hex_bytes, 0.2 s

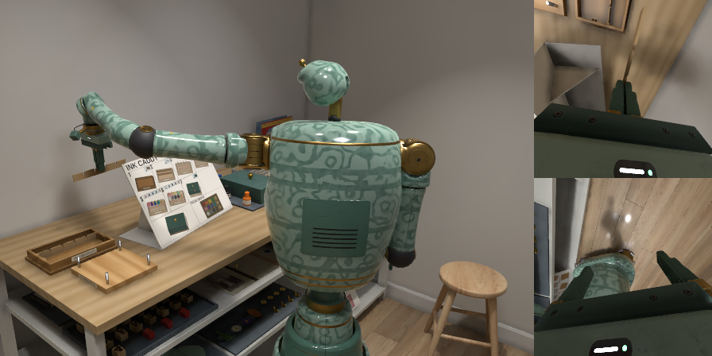R 435 917 1657, 0 100 0, 100 0 -6, 110. L -552 503 1553, 3 100 4, -78 0 63, 2. Base. Camera 1573, 1 32 95, 100 -2 0

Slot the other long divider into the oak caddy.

800800800800800800000800800800800800800FFF77E85A7FE
